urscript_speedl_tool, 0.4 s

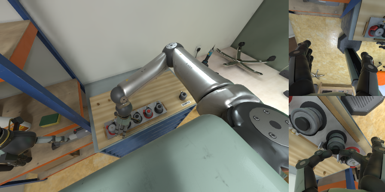R -129 622 233, -16 98 9, -23 5 -97, 16, tips 0 -20 129, 23 89 139, 0 13 130, -23 90 139. L -408 446 56, 0 100 0, 90 0 43, 126, tips 0 76 145, 23 -74 147, 0 -74 147, -23 -74 147. Base. Camera 1551, 0 81 58, 100 0 0

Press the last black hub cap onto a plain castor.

speedl(in_tool([0.005, 0.003, 0.027, 0.00, 0.00, 0.00]), a=5) # right
rq_move(253) # right
set_thumb([0.000, 0.017, -0.010]) # right
set_index([0.000, -0.007, 0.004]) # right
set_middle([0.000, -0.027, -0.016]) # right
set_ring([0.000, -0.010, 0.006]) # right
speedl(in_tool([-0.001, 0.000, 0.000, 0.00, 0.00, 0.00]), a=5) # left
rq_move(0) # left
set_thumb([0.000, 0.000, 0.000]) # left
set_index([0.000, 0.000, 0.000]) # left
set_middle([0.000, 0.000, 0.000]) # left
set_ring([0.000, 0.000, 0.000]) # left
set_base([0.000, 0.000, 0.000])
